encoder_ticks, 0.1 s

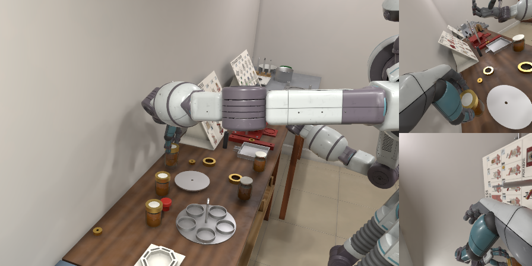R joints 4 7 26 112 138 -45 13, 531 -359 301, 25 67 70, 94 -35 1, 80, tips 21 8 153, 34 109 154, 9 108 154. L joints 104 28 -108 66 131 -50 -64, 820 55 149, -1 0 -100, -10 99 0, 49, tips 22 -22 153, 34 -92 154, 9 -89 154. Torso joints 523. Base. Camera 307 1305 862, 27 -86 -43, -94 -33 7
2093,2130,2339,3319,3621,1533,2198,80,21,8,153,34,109,154,9,108,154,3234,2362,821,2800,3537,1474,1325,49,22,-22,153,34,-92,154,9,-89,154,523,0,0,2048

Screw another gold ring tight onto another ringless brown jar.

2092,2129,2339,3318,3621,1532,2197,80,21,8,153,34,109,154,9,108,154,3226,2369,785,2785,3523,1573,1426,33,27,-58,144,31,-72,149,9,-75,149,523,0,0,2048
